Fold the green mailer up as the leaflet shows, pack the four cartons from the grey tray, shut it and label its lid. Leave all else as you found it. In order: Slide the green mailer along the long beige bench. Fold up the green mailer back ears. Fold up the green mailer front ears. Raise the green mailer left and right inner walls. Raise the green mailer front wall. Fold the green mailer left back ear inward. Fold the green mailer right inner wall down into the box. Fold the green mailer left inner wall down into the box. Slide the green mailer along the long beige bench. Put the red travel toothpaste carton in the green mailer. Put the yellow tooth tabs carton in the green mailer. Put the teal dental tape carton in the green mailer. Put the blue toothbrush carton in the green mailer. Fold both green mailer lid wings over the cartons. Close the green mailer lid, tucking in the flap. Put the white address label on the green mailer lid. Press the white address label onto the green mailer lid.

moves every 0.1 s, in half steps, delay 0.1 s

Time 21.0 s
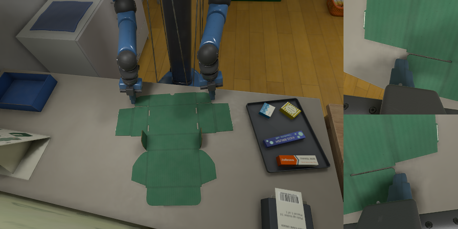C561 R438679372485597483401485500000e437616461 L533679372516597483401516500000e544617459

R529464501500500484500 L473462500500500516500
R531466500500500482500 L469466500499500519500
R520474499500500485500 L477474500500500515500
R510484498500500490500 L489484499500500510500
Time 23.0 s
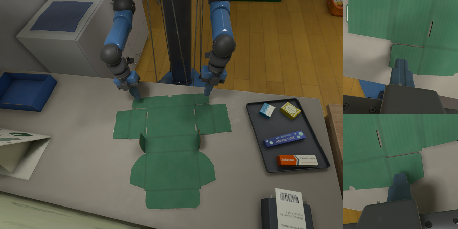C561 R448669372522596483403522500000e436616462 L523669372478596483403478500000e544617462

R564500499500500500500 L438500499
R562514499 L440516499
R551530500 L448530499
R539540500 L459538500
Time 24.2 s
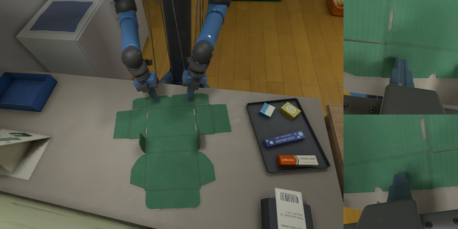C561 R466673372524596483403524500000e438616461 L505673371476596483403476500000e544617458

R465454500 L535454501
R474450496500500500540 L526450496500500498540
R463456474499500504540 L537456474501500496540
R444466450500500508540 L556466451500500492540
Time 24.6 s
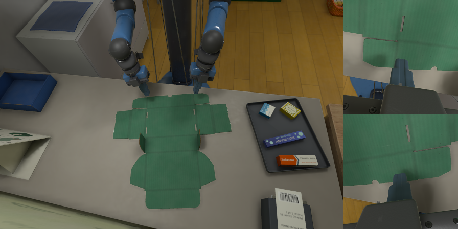C561 R458663371524596483403524500000e437616461 L513663371476596482403476500000e544617459

R436484436501500512540 L564482434501500489540
R434496428501500514540 L566496428501500487540
R434502426501500512528 L568504427500500485540
R434510432499500513500 L568510434499500488536
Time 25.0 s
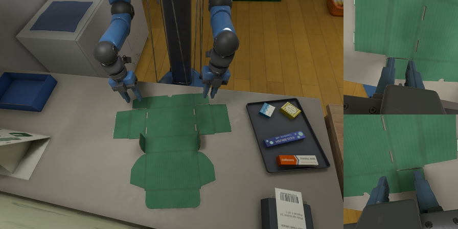C561 R445658358516597483401516500051e436614447 L526658358483597483401483500028e542616447

R436534452 L560534452500500492500
R444558473500500506500 L555558472499500494500
R456566490 L545564489
R469558500 L531558499
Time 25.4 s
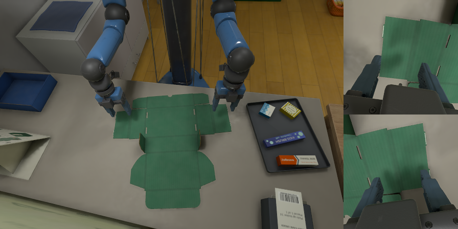C561 R431666347510598483401510500064e433610436 L540666347490598483401490500064e544614437

R484534502 L515536502500500498500
R496510501
L500500502
hold
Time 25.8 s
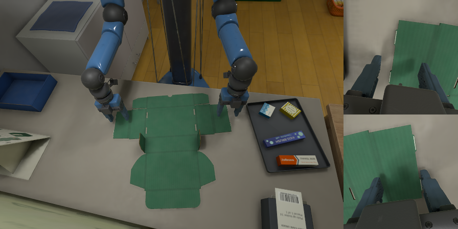C561 R426674346509598483400509500064e432610436 L544674346491598483400491500064e545614436

R500496502 L500496502
R500480502 L499478502
R501464506500500502460 L496458507500500498460
R509460527500500508460 L483460529500498492460
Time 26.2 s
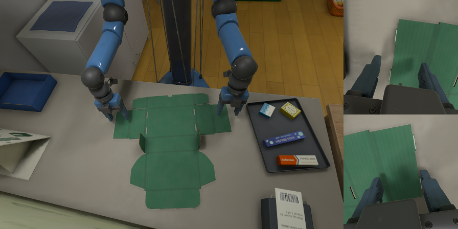C561 R427672347509598483400509500064e432610436 L544672347491598483400491500064e545614437

R515468552500498515460 L470472555500498485460
R519482567499498521500 L464484571501500479500
R520496571500498523500 L461496576501498479460
R519516567501498520460 L462512571500498482465
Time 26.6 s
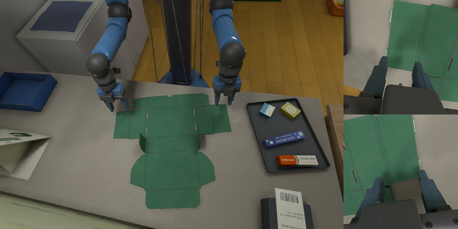C561 R429666356499598482400499499050e435614447 L539666357502598483400501499035e543616447

R517532558500500516464 L468528560500500484500
R510544532500500510500 L480544536501500489500
R504548509 L493552512
R500530498 L498534500
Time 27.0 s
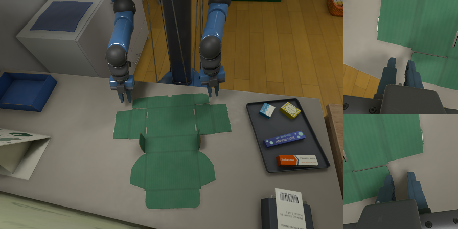C561 R433670368487598482401487498024e437616459 L532670370513598482401513498018e543617458

R500510498
L500500500500500500500
R500498502
hold
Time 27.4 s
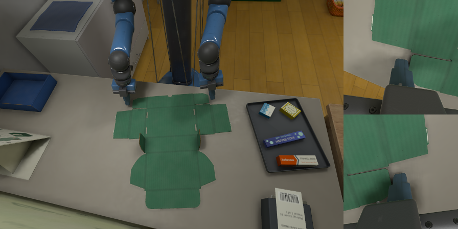C561 R433676368487598483401486498000e437616458 L532676370514598483401514498000e543617458

hold
hold
R500510500 L500510500
R500518500 L500518500
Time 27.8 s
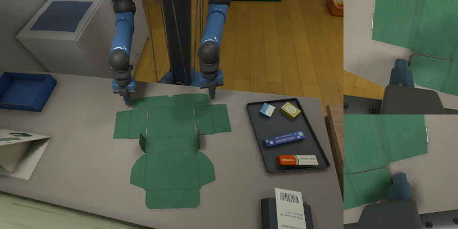C561 R433676368487598482401486498000e437616459 L532676370514598483401514498000e543617458

R502518500 L496518501
R506516500 L494516500
R508510500 L492510500
R511504501 L490504500
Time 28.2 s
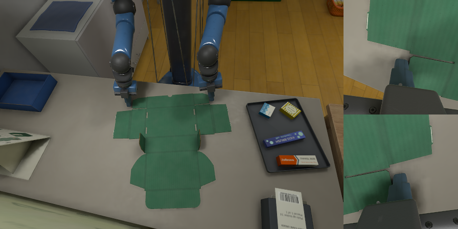C561 R433680368487598482401486498000e437616458 L531680370514598483401514498000e543617457

R513502501 L485504500
R515502500 L485502500
R512494499 L485496500
R512486499 L485486500
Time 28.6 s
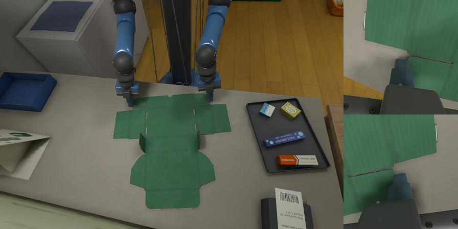C561 R435680368485597482401485498000e437616458 L530680370515597483401515498000e543617457

R516474500500500494500 L481474499500502506500
R523466500500498490500 L477466500499502511500
R529466501500498484500 L473462499500502516500
R529468501501500481500 L471466499500502518500
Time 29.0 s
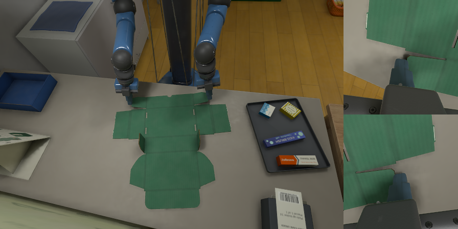C561 R436674368487598482401486498000e437616459 L528675370514597482401513498000e543617457

R525478500502500483500 L475476498500502516500
R516490500501500487500 L485488500501500512500
R496502499500500492500 L506502500502500508500
R473512499500500494500 L527512501502502508500
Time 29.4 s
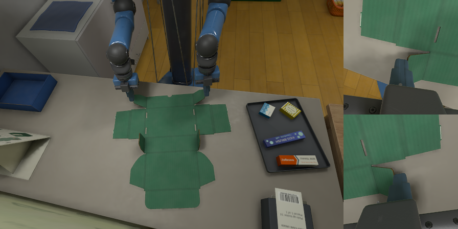C561 R440668369497598483400497498000e437616458 L524669370504598482400504498000e543617457

R456524499 L544524501
R454534499500500498500 L546534503499500502500
R473540500 L527540501
R498538500 L502538501
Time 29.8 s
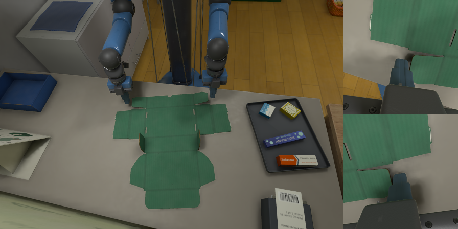C561 R432674368500599483400500498000e436616458 L532674370500599483400500498000e544617459

R521524501 L479524499
R533506500 L467508498
R527490501499500496500 L473490499501500504500
R517478502500500490500 L484476502500500510500
